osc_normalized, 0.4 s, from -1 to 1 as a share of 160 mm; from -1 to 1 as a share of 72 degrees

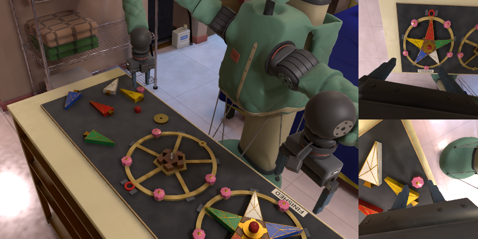R 564 -152 55, 0 0 -100, -100 3 0, 48. L 566 699 277, 0 0 -100, 0 -100 0, 110. Camera 1062 968 842, -42 -66 -63, -87 49 6

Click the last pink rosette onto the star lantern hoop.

[0.005, 0.014, -0.088, -0.002, 0.000, -0.018, 0.12, -0.002, -0.001, 0.001, 0.000, 0.000, 0.000, -1.00]
